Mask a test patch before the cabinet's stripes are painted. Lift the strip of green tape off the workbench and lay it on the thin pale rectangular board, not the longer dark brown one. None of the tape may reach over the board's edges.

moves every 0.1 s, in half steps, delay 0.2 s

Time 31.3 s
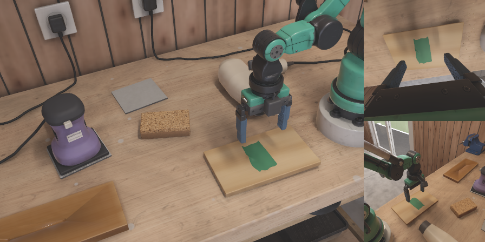C541 R530631384500600500593500536076

hold
hold
hold
hold
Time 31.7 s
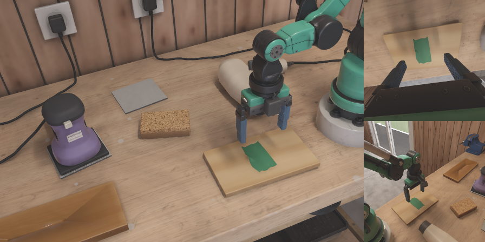C541 R530631384500600500593500536076

hold
hold
hold
hold
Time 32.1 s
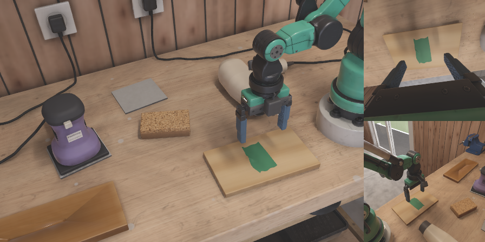C541 R530631384500600500593500536076

hold
hold
hold
hold
